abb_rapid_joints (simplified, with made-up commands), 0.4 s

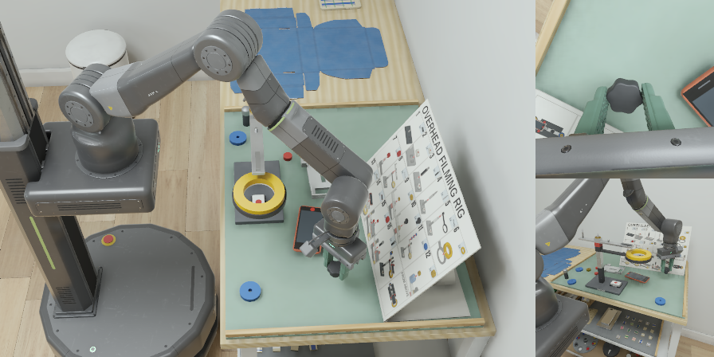R joints 27 61 64 0 55 -67, 587 -337 85, 0 0 -100, -64 77 0, 36. Torso joints 483. Base. Camera 411 -1125 1285, 2 66 -75, 100 -4 -1
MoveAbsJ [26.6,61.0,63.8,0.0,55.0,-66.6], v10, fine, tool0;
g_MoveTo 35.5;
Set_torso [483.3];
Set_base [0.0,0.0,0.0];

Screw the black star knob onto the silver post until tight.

MoveAbsJ [23.4,49.1,72.6,0.1,57.9,-85.7], v300, fine, tool0;
g_MoveTo 0.0;
Set_base [0.0,-0.1,0.0];
